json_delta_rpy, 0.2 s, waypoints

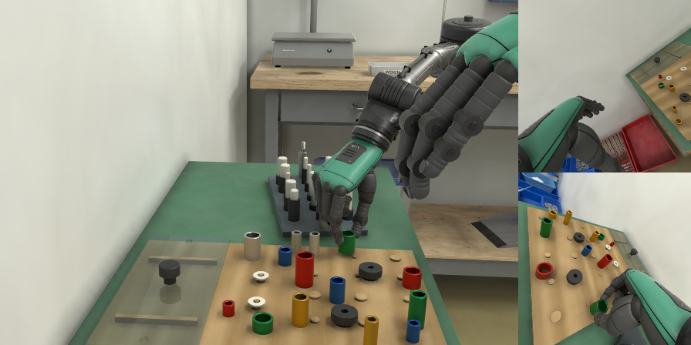R 481 -128 862, 0 -1 -100, 77 63 0, 10, tips 15 28 124, 16 62 126, 7 43 69, -10 40 61, -21 39 55. L 441 295 1095, 0 1 -100, -100 1 0, 96, tips 15 12 123, 21 -106 124, 4 -106 125, -13 -107 122, -28 -104 102. Base. Camera 603 702 1227, 1 -95 -31, -100 -1 1

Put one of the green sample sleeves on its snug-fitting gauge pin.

{"right": {"position": {"x": 5.1, "y": -9.1, "z": 19.1}, "grip": 0.00, "thumb": {"thumb_x": 1.0, "thumb_y": 13.6, "thumb_z": -3.7}, "index": {"index_x": 2.1, "index_y": -14.2, "index_z": -4.4}, "middle": {"middle_x": 0.0, "middle_y": 0.0, "middle_z": -2.5}, "ring": {"ring_x": 0.0, "ring_y": 0.6, "ring_z": -2.7}, "little": {"little_x": -0.1, "little_y": 0.0, "little_z": -1.6}}, "left": {"position": {"x": -0.1, "y": 0.1, "z": 0.0}}, "base": {"forward": 0.0, "left": 0.1, "turn_left": 0.0}}
